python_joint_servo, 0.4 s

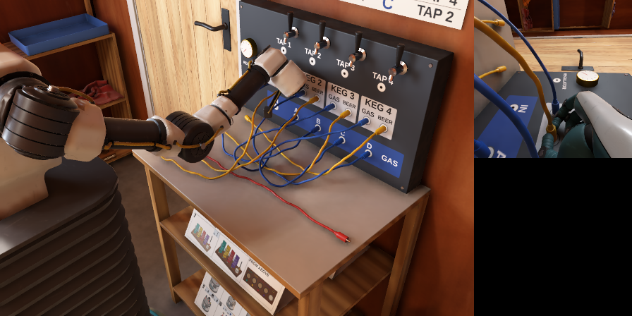R joints 59 -1 57 47 -63 -105, 772 -89 158, 78 10 -62, 1 98 17, 3, tips 24 33 107, 19 58 109, 7 45 63, -10 43 56, -22 42 51. Torso joints 296. Base. Camera -161 -850 754, 56 59 -58, 71 -70 -4
arm.servo_j([1.025, -0.021, 0.988, 0.827, -1.100, -1.838])
arm.gripper.move(0.003)
arm.move_thumb(0.024, 0.033, 0.107)
arm.move_index(0.019, 0.058, 0.109)
arm.move_middle(0.007, 0.045, 0.063)
arm.move_ring(-0.010, 0.043, 0.056)
arm.move_little(-0.022, 0.042, 0.051)
torso.move(0.296)
base.move(0.000, 0.000, 0.000)

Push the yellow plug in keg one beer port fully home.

arm.servo_j([0.953, -0.021, 1.259, 0.713, -1.258, -1.621])
arm.gripper.move(0.016)
arm.move_thumb(0.019, 0.026, 0.107)
arm.move_index(0.016, 0.070, 0.108)
arm.move_middle(0.007, 0.044, 0.071)
arm.move_ring(-0.010, 0.041, 0.061)
arm.move_little(-0.021, 0.040, 0.056)
